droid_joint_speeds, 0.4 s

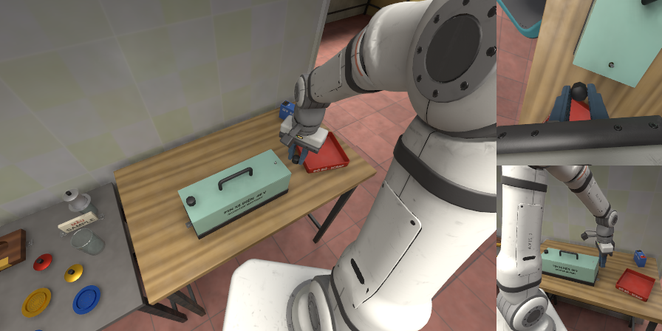R joints -12 8 126 0 46 -143, 437 81 894, 1 0 -100, 43 90 0, 23. Torso joints 387. Base. Head 8 53. Camera -3 160 1410, 60 9 -79, 14 -99 0

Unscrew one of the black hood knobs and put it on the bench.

[0.30, 0.36, 0.19, -0.01, -0.55, 1.45, 1.00, 0.000, 0.000, 0.000, 0.000, 0.00, 0.00]
